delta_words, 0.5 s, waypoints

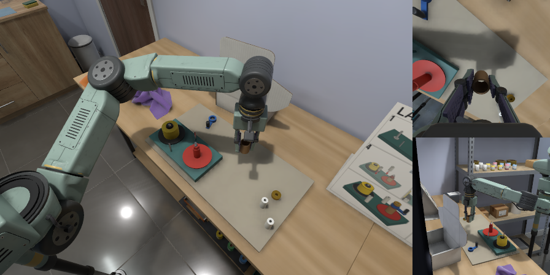R 102 526 398, 1 100 0, 99 -1 -17, 30. Base. Camera 629, -3 77 63, 100 4 0

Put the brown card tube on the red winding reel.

R left 155 up 55 away 7 tipleft 1 close 6 B500500500
